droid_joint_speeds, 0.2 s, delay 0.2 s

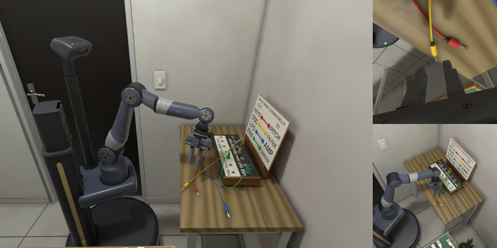R joints 33 31 67 -24 93 111, 388 -321 109, -37 -24 -90, 60 -80 -3, 26. Torso joints 319. Base. Camera 19 -983 696, 39 80 -46, 90 -43 3

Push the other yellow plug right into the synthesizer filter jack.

[0.02, 0.01, 0.06, -0.01, -0.06, 0.04, 0.76, 0.000, 0.000, 0.000, 0.00]
